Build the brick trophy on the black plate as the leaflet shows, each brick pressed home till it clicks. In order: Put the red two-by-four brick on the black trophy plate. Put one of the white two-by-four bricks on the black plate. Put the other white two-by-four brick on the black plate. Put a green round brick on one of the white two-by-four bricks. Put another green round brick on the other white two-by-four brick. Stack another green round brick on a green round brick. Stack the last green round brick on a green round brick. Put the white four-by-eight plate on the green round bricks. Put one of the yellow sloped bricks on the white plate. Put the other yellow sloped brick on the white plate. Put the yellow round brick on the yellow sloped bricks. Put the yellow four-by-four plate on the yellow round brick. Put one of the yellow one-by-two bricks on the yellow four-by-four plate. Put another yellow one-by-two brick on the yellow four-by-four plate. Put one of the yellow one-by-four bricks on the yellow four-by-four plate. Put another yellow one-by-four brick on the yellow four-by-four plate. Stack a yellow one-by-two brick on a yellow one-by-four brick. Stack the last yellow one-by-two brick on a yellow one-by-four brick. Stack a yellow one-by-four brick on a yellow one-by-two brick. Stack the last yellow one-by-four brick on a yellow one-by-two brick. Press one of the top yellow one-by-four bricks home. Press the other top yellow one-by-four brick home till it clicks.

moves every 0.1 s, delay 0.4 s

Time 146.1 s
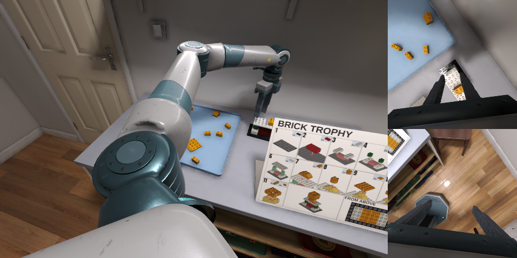C541 R613591199500600500537500407128e611535115 L577624418500600500579500562046e496550391 E568541

L466505521500523500500
L466505522500523500500
L466505521500523500500
L465505521501523500500
L466505521501524500500
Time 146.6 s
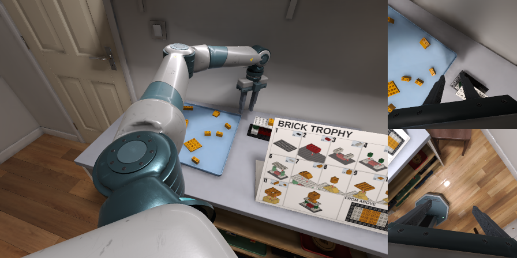C541 R613591199500600500537500407128e611535115 L562627428500600500596500527046e483553392 E568541

L466506521500524501500
L467506521500524501500
L467508520500523500500
L469510519501523500500
L473512516501523500500
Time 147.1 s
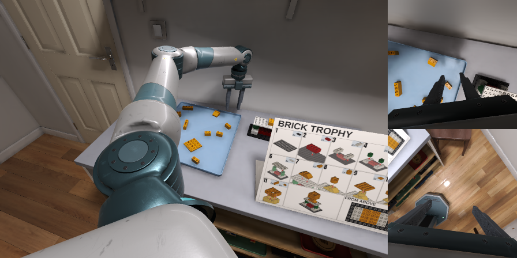C541 R613591199500600500537500407128e611535115 L549629437501600500600499497046e476554392 E568541

L479513513501523500500
L486513508500523500500
L491512505500523500500
L495510502500518500500
L497508500501513500500
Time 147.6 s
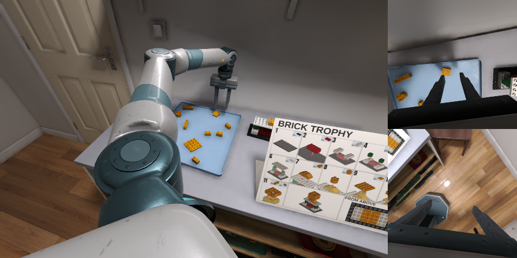C541 R613591199500600500537500407128e611535115 L535634447500600500591500459046e469556392 E568541

L499504499e503499501
Le503497501
L500499499500501500500
hold
hold
